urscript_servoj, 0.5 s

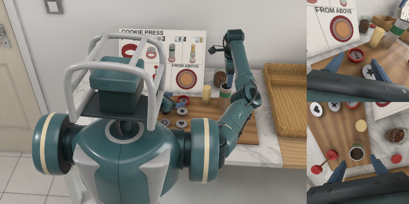R joints 77 30 -49 46 -124 106 -81, 613 -354 183, -1 -2 -100, 100 -3 -1, 68. L joints 37 -3 -45 68 -150 33 -7, 604 -131 59, 62 -65 -43, -72 -69 0, 77. Torso joints 456. Base. Camera -584 -138 1133, 73 7 -68, 8 -100 -2
servoj([1.3459, 0.5241, -0.8589, 0.8010, -2.1619, 1.8442, -1.4176]) # right
rq_move(97) # right
servoj([0.6450, -0.0473, -0.7801, 1.1815, -2.6197, 0.5698, -0.1215]) # left
rq_move(77) # left
set_torso([0.456])
set_base([0.000, 0.000, 0.0000])

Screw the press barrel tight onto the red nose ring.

servoj([1.2266, 0.5118, -0.8203, 0.8280, -2.2074, 1.7651, -1.4098]) # right
servoj([0.7828, -0.1631, -0.8387, 0.8159, -2.4335, 0.3868, -0.2665]) # left
